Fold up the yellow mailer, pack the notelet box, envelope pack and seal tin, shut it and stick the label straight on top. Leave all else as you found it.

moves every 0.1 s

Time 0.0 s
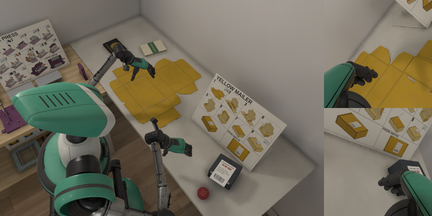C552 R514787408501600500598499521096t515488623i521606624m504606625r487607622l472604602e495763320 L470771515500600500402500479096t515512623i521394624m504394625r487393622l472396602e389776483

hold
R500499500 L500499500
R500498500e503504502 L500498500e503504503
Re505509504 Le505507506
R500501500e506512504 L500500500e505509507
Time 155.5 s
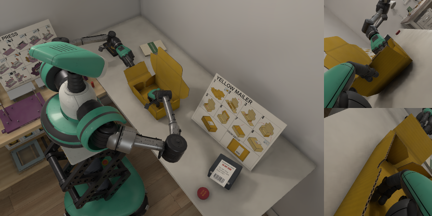C552 R487808499512599512442498581025t514528623i524567624m506570625r490540565l478539558e509753393 L446799566544582464459554573096t515512623i524394624m506394625r490460566l479461560e355750556

hold
hold
L511499489t500496501i500507501m500503500
L519497476499500499500t500493501i500509501m500505500
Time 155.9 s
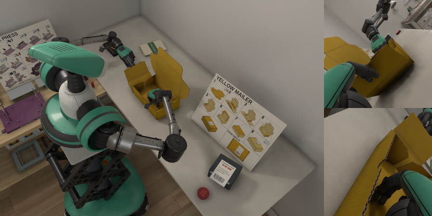C552 R487808499512599512442498581025t514528623i524567624m506570625r490540565l478539558e509753393 L449799563544582464459554573096t515511623i524399625m506396625r490460566l479461560e355750556

L523494470497501498500i500507501m500505500
L524491470496501497500t500494501i500506500m500505500
L525489469496501497500i500505500m500505500e505502501
L525488468495501497500i500505500m500505500
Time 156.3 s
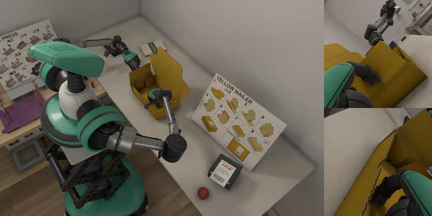C552 R487808499512599512442498581025t514528623i524567624m506570625r490540565l478539558e509753393 L458794549547578459462560571083t515504625i524408625m506404625r490460566l479461560e356752556

L526490468495501496500i500505500m500505500
L525493469494501496500i500505500m500505500e509517496
L521496471495501496500t499500499i500505500m500505500e507522493
L517500473496501497500t499497499i500505500m500505500
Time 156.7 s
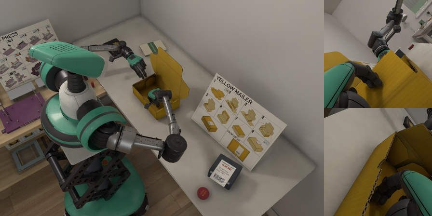C552 R487808499512599512442498581025t514528623i524567624m506570625r490540565l478539558e509753393 L467791535550572452467567567073t515502625i523417625m506411625r490460566l479461560e360758555

L513503476i500505500m500505500
L509505480500500501500t500496500i500505500m500505500
L507505487505498504500t500494500i501505500m500505500
L506504493509497506500t500494500i501505500m500505500
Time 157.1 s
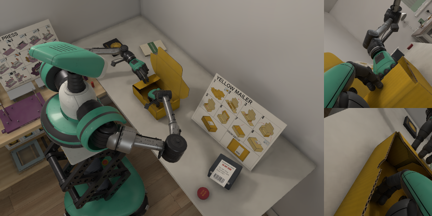C552 R487808499512599512442498581025t514528623i524567624m506570625r490540565l478539558e509753393 L470792528549575456464564568061t515496624i524423625m506417625r490460566l479461560e361760554

L505504497511497508500t500495500i500505500m500505500
L504505499511498509500t500495500i500505500m500505500
L504505500512498509500t500494500i500505500m500505500
L504505499512497508500t500494500i500501500m500505500
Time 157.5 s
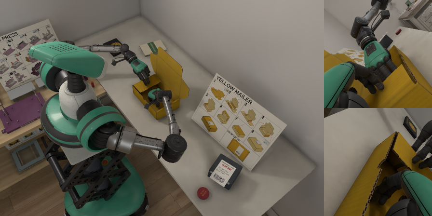C552 R487808499512599512442498581025t514528623i524567624m506570625r490540565l478539558e509753393 L471794527541586469456549576052t515491624i524425626m506423625r490460566l479461560e362756556

L504506499512497508500t501500500m500505500
L503507500512497509500t500501500m500505500
L503507500512497510500m500505500
L503507500512498509500m500502500
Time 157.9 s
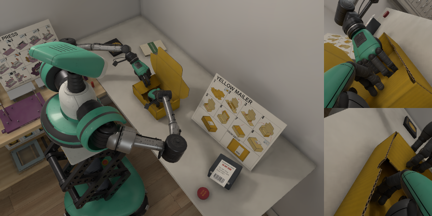C552 R487808499512599512442497581025t514528623i524567624m506570625r490540565l478539558e509753393 L471797527529595489447525581049t515491624i524425625m506428625r490460566l479461560e364753558

L503507501511498508500t500490499i499504499m500503499r500500499l500500499
L502507502509498507500r500499498l500500498
L501508502508498506500t500492500r500500498
L501508502508498506500t500494500i500504500m500504500r500499498l500499498e508495502
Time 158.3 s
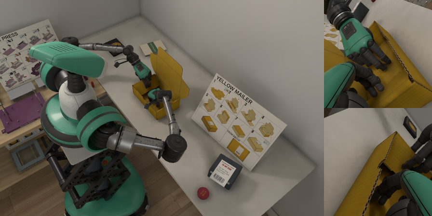C552 R487808499512599512442498581025t514528623i524567624m506570625r490540565l478539558e509753393 L471800528520598503443509582038t515482624i523429625m506430624r490460564l478461558e368752558

L502508502507498505500m500504500
L501507503505499504500t501495500i500504500m500504500r500500499
L500507503503499503500t501495500i500503500m500504500
L500506504t500495500i500503500m500504500
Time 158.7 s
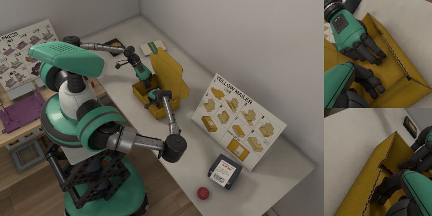C552 R487808499512599512442497581025t514528623i524567624m506570625r490540565l478539558e509753393 L471802529515598510441500581030t515478624i523433625m506434625r490460563l478460557e370751559

L499506504t500495499i500504500m500505499
L499506505t500495499i500504500m500505499
L500505504t500496499i500504499
L500505503501500499500t500497500i500504500m500504500
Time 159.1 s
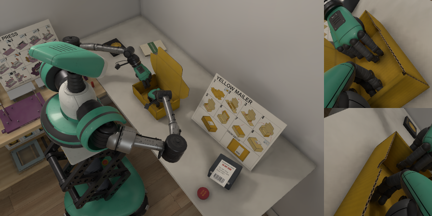C552 R487808499512599512442497581025t514528623i524567624m506570625r490540565l478539558e509753393 L470804530515598510441500581021t515473623i524436625m506437624r490460563l478460557e369751559

L500504503502500497500t500496500i500504500m500504500r499500499
L500503503502500497500t500495499i499504499m500505499l501500499
L500503503502500497500t500494499i499505499r500499498
L500504503503500497500i499506499m500506498
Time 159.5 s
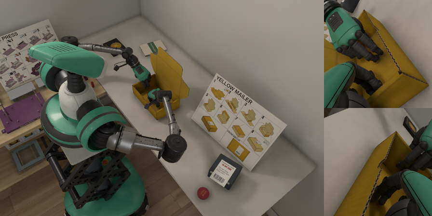C552 R487808499512599512442497581025t514529623i524568624m506570625r490540565l478539558e509753393 L470804530520597513442501581019t515471623i523437625m506438625r490459562l479460556e367751559

L500504503503500498500t501493498i499506498m499507497l500500499
L500505504502500498500t501492498i499507498r500500499
Lt501491498m499508497l500500499
L500504504501500500500t501490497i499508498r500500499
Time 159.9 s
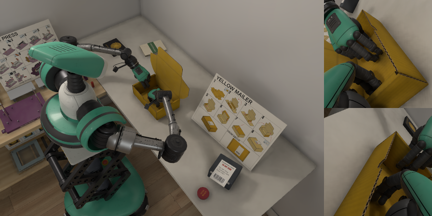C552 R487808499512599512442497581025t514529623i523568624m506570625r490540565l478539558e509753393 L470804530523596515442501581018t515471623i523437625m506438625r490459561l479460555e365750558

Lt501489497m500509497
Li499509497r500499499l500499499
Lt501487496i499510497m500510496
L500504504501500500500t502486496m500511496r499499499
L500504504501500499500t502485496r499500499l500500499
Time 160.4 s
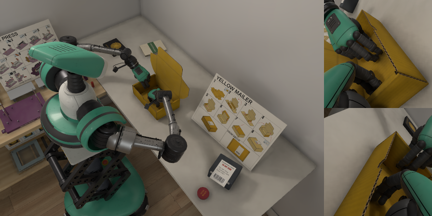C552 R487808499512599512442497581025t514529623i524568624m506570625r490540565l478539558e509753393 L470804530524596516442501581017t515470623i524437625m506438625r490458559l478459554e365750558

L500505504502500499500t501484495i498511497m499512495r500500499
L500504504502500499500
Lt502482494i498512496m499513494r500499499l501500499
L500502505
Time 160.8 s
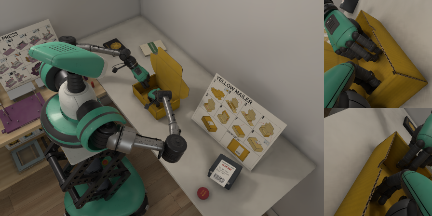C552 R487808499512599512442497581025t514529623i523568624m506570625r490540565l478539558e509753393 L470804530526595517442501582017t515470623i523437625m506438625r490458558l478459553e364750558

L500501505t502480493i498513495m499514493r500500499
L500500505
L500499506t502479492i498514495m499515493r500500499l500499499
L500498506t503478492i498515495m500516493r500499498
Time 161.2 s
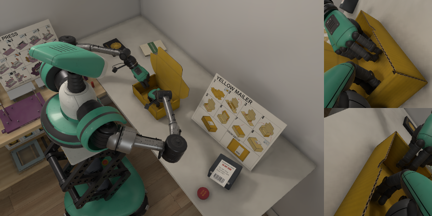C552 R488808499512599512442497581025t514529623i524568624m506570625r490540565l478539558e509753393 L470804531526595517442501582016t515469623i523437625m506438625r490458557l478459552e364750558

L500497506
L500497505
L500497504
hold
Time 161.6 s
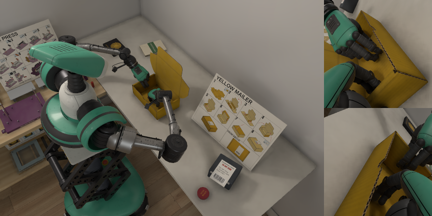C552 R488808500512599512441497581025t514530623i524569624m506570625r490540565l478539558e509753393 L469803531525595517442501582016t516468623i523437625m507438626r490457556l478458551e364750558

Lt501479492m498517492
hold
hold
hold
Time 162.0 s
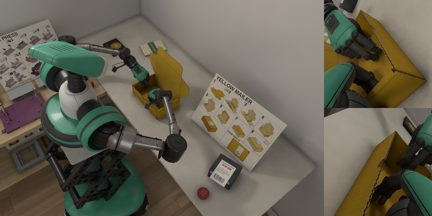C552 R488808500512599512441497581025t514530623i523568624m506570625r490540565l478539558e509753393 L469804531525595517442500582010t516467623i522441624m506441624r490457556l478458551e364750558

Lt502477491i499516495m499517492
hold
Lt501477491m499516493
Lt501477490i497511496
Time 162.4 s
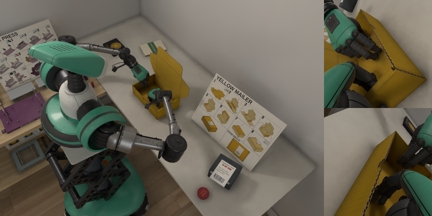C552 R488808500512599512441497581025t514530623i523568624m506570625r490540565l478539558e509753393 L469804532525595518442500582004t516465623i524446624m509446624r490457556l478458551e363750558

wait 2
L501495501
L501494501m496514493
L501493501
L501492501
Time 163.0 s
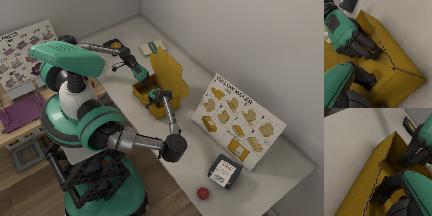C552 R488808500512599512441497581025t514530623i524568624m506570625r490540565l478539558e509753393 L469803532525595518442500582004t516465623i523446624m509446624r490457556l478458551e363749558

L501491501
R503514497498501499500 L502491501m496515491
hold
hold
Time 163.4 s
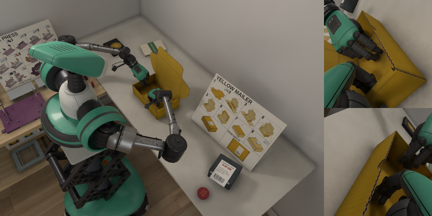C552 R488808500511599512442496581025t514529623i523568624m506570625r490540565l478539558e509753393 L469802532525595517442500582004t515464623i523445625m503445625r490457556l478458551e363749558

Lm502514492
hold
L502495502
L502499502498499501500
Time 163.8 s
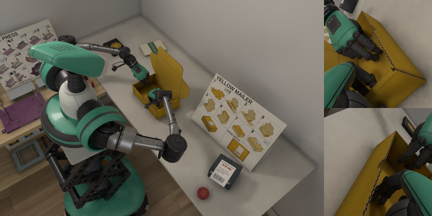C552 R488808500511599512442497581025t514529623i523568624m506570625r490540565l478539558e509753393 L469803532525595517442500582004t515464623i523445624m501446624r490457556l478458551e364749558

L503504501497499504500
L504507501497499505500
L503510501497499505500
L502513501497500504500t501476490i499509496
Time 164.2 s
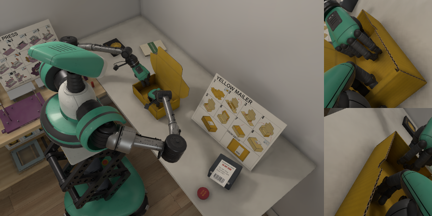C552 R488808500512598512442497581025t514530623i523568624m506570625r490540565l478539558e509753393 L469804532519597513442500581003t514466623i523447624m501447623r490457556l478458551e366751558

L502516501
L502518501t504475489i498510495m504511495
L501519501
hold
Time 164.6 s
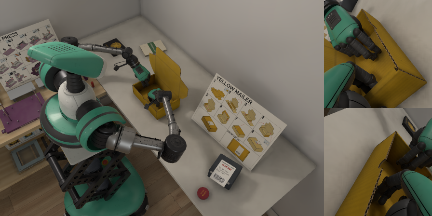C552 R488808499512598513442497581025t513530623i523568624m506570625r490540565l478539558e509753393 L470805532519597513442500581003t514467623i522448623m506448623r490456555l478458551e367751558

hold
hold
hold
hold
R504513499 L501517502 B499500500
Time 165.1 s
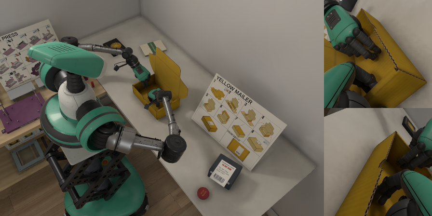C552 R488808499512598513442497581025t513530623i523568624m506570625r490540565l478539558e509753393 L470805532519597514442500581003t515467623i522448623m507448623r490457554l478458551e367751558

R505513500 L503517503 B497500500
R508513502 L506517505 B494500500
R510513503 L508517507 B492500500
R512514505 L509517508 B489500500
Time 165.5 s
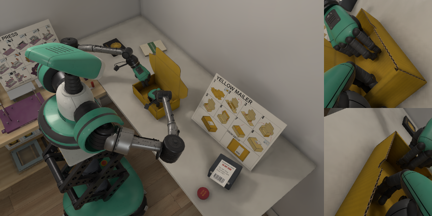C552 R488808500512598512442497581025t513530623i523568624m506570625r490540565l478539558e507753393 L470805532519597514442500581003t515467623i522448623m507448623r490457554l478458551e367752557

R513514506 L511517510 B487500500
R514514507 L512517510 B486500500
R515514507 L512517511 B486500500
R515514507 L512517511 B485500500
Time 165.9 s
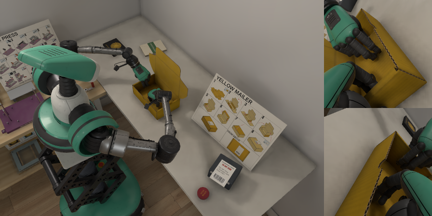C552 R488808500512599512442497581025t513529623i523568624m506570625r490540565l478539558e502753393 L470805532519597514442500582003t515467623i522448623m507448623r490457554l478458551e367753553

R514514507 L512517510 B486499500
R513514506 L510517509e511504499 B488499500
R512514504 L509517508e509503499 B489500500
R510514503 L508517506 B491500500
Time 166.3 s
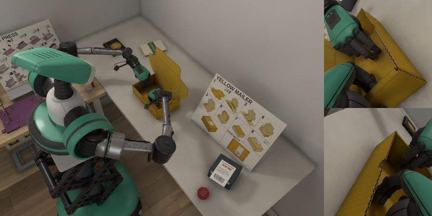C552 R488808499512598513442497582025t513530623i523569624m506570625r490540565l478539558e498754393 L470805531519597514442500581003t515467623i522448623m507448623r490457554l478458551e367754550

R507514502 L505517505 B494500500
hold
hold
hold
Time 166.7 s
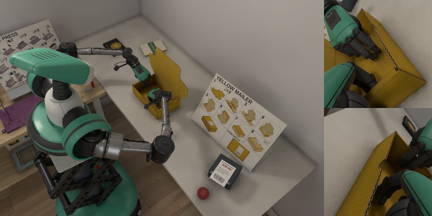C552 R487808499512598512442497582025t513529623i523568624m506570625r490540565l478539558e496754393 L470805531519597514442500581003t515467623i522448623m507448623r490457554l478458551e367754549

R503504502499500500500 L503502502499500501500t502484495i499505498m499506497r500500501
R504506502 L503500502498500502500t500497500i500501500m500501500
R504509501499500499500 L504500502498500502500t500501500i500500499m500500499r500500499
R502511498498499499500 L502499500498500503500t500501500i500499500m500499500r500500499
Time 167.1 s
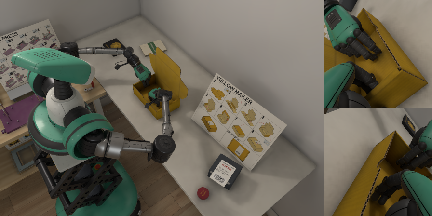C552 R488808500512599512442497582027t516528624i524569625m506570625r490540565l478539558e496754393 L470804532517598512442500582006t515468623i523447623m507447623r490457555l478458551e368754549

R502513498498499499500 L502498500498500503500t500502499i500498499m500499499
R503514498498500499500 L502495499498500502500i500498500m500498500
R503515498498500499500 L501483499t500507500i500491501m500488500r500502502l500501501
L500471499499499501500t500514501i501484502m500482502r500502506l501503503
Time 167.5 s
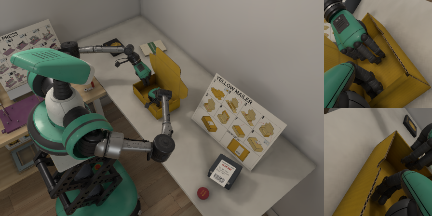C552 R488808500513598511442498581027t516527624i523569624m506570625r490540565l478539558e496754394 L470799531514598510442500581020t515474623i523440624m507438623r490458556l478459552e369753549

L500464500499498500500i501484502m500484502r500502505l501502505
L500463499498497500500t500506501i501489501m500491501r500501507l500500504
L500465498497493499500t500500501m500496501l500500502
L500468499496489498500r500500504l500500502e490487504
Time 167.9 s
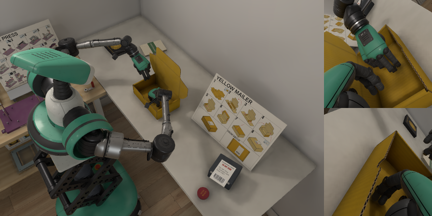C552 R488808500513599511442498581027t516527624i523569625m506570625r490540565l478539558e496754394 L469783530515598509435503576042t515483624i524426625m507425625r491460564l478460557e367748551

L501471499495487497500i500499500
L501473499494485496500r500500502l500500502
L501475498493484496500
L501474498493484496500
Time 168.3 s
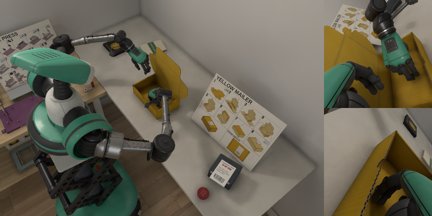C552 R488808500513599511442498581027t516527624i523569624m506570625r490540565l478539558e496754394 L469771529519598504420513559042t515482625i524425625m507425626r491460566l478461559e362744552

L501474499494484496500l501500501
L501473499494484496500
L502474499494484496500
L503475499494484496500
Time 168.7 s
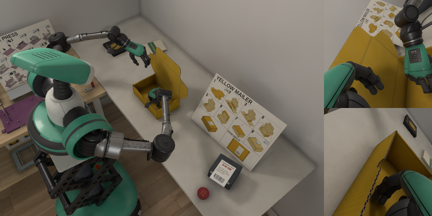C552 R488808500513599511442498581027t516527624i523569624m506570625r490540565l478539558e496754394 L469759528525597501410523537042t515482625i524425625m507425626r491460566l479461560e357740552

L505477498495484497500
L508478498496483497500
L512480498497483497500
L515482498498483498500e515492502
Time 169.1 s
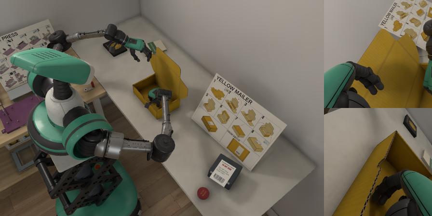C552 R488808500513599511442498581027t516527624i523569624m506570625r490540565l478539558e496754394 L472749527529596502405528512042t515482625i524425625m507425626r491460566l479461560e358738553

L517483498498483498500
L517482498498482498500
L517483498498482498500
L517483498499483498500
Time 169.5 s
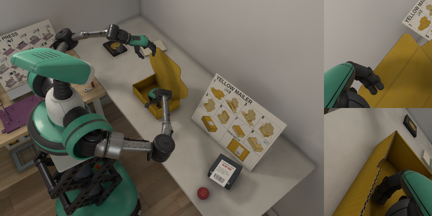C552 R488808500513599511442498581027t516527624i523569624m506570625r490540565l478539558e496754394 L479741526530595507406531486042t515482625i524425625m507425626r491460566l479461560e368735553

L518483498499483498500
L519484499499483498500
L521486501499484498500
L524489504499485498500
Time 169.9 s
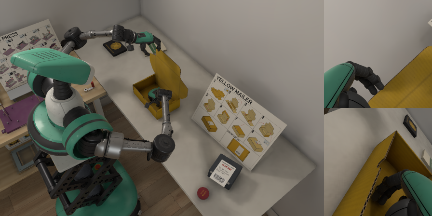C552 R488808500513599511442498581027t516527624i523569624m506570625r490540565l478539558e496754394 L486733525531594513414534463042t515482625i524425625m507425626r491460566l479461560e381732551

L527495508500486499500
L530499511500488500500
L533501513500489500500
L532502513500491500500e525493488
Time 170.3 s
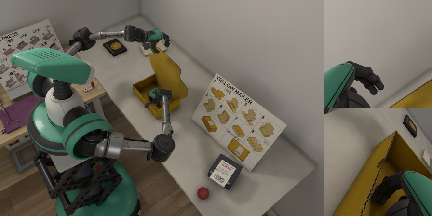C552 R488808500513599511442498581027t516527624i523569624m506570625r490540565l478539558e496754394 L499732530528594518422534448042t515482625i524425625m507425626r491460566l479461560e395729546

L521502509500494500500
hold
L502502502
L502502502
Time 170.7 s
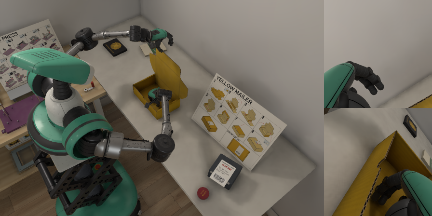C552 R488808500513598511442498581027t516527624i523569624m506570625r490540565l478539558e496754394 L502732531528594519424534445042t515482625i524425625m507425626r491460566l479461560e399728544

L502503501t500497500i500502500m500504500
L497506500t500494500i500504500m500506500
L492511498500501500500i500504501m500506500
L493516499t500495500i500504501m500506500
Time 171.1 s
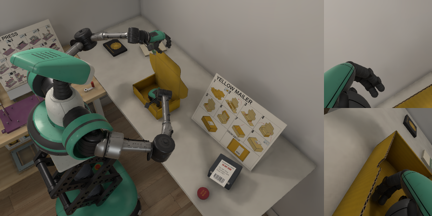C552 R488808500513599511442498581027t516527624i523569624m506570625r490540565l478539558e496754394 L499735530529594519424535446031t515476625i524429626m507431626r491460566l479461560e397729545

L497521500t500495500i500505500m500506500
L501525501t500495500i500508500m500506500
L502524501t500495500i500507500m500506500
L502516501t500495500i500507500m500506500
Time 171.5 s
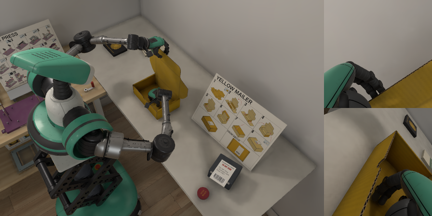C552 R488808500513599511442498581027t516527624i523569624m506570625r490540565l478539558e496754394 L498744530528594519423534446017t515470625i524437626m507439626r491460566l479461560e394734546

Lt500495500i500507500m500506500
Lt500495499i500507499m500506499
Lt500495499i500507499m500506499
Lt500495500i500506500m500506500
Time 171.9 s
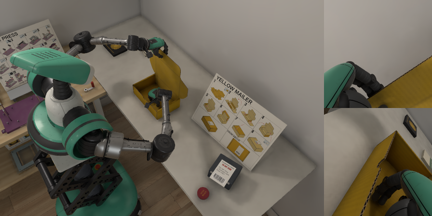C552 R488808500513599511442498581027t516527624i523569624m506570625r490540565l478539558e496754394 L498745530528594519423534446003t515464624i524446625m507447625r491460566l479461560e394735546

Li500505500
Lt500497499i499502499m499502499
Lt502485494i497507496m499507495r499500497l500500498
Lt503474488i496511494m498512492
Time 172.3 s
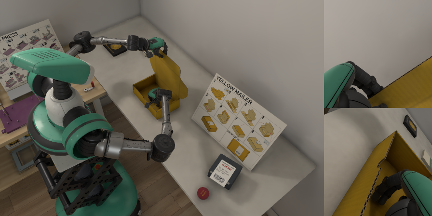C552 R488808500513599511442498581027t516527624i523569624m506570625r490540565l478539558e496754394 L498745530528594519423534446000t515462624i523449625m506449625r490460565l479461558e394735546

L501501501501500499500t504472487i497513494m498513492r500500497l500500497
L497501499505500494500t504473487i497514494m500514492r500500497
L492502496508500489500r500500497l501499498e485505506
L492503494510500486500r500500497l501499498e484507506
